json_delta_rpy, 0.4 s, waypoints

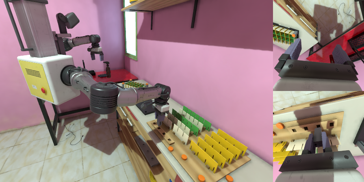R 170 -703 99, 1 0 -100, 60 80 0, 21. L 449 12 336, 0 0 -100, 0 100 0, 94. Base. Camera -442 -883 557, 80 44 -41, 48 -88 -1

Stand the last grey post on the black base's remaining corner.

{"right": {"position": {"x": 6.2, "y": 5.9, "z": 76.6}, "rotation": {"roll": 0.4, "pitch": 0.8, "yaw": -0.2}, "grip": 0.00}, "left": {"position": {"x": 0.1, "y": -0.1, "z": 0.0}}, "base": {"forward": -0.4, "left": -0.5, "turn_left": 0.0}}
